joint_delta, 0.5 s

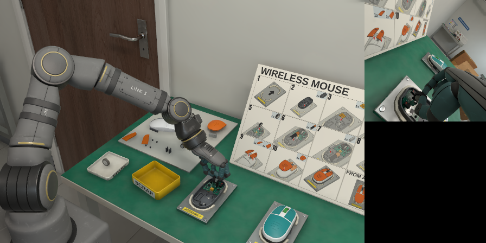R joints -33 44 -64 109 3 34 71, 437 -242 45, 1 -4 -100, -2 -100 4, 0, tips 15 29 90, 16 45 92, 6 38 54. Torso joints 471. Base. Camera -257 -627 756, 68 48 -55, 56 -83 -2

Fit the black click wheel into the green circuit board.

R507516513503507486508500t501504499i501497499m500500500 B500500500
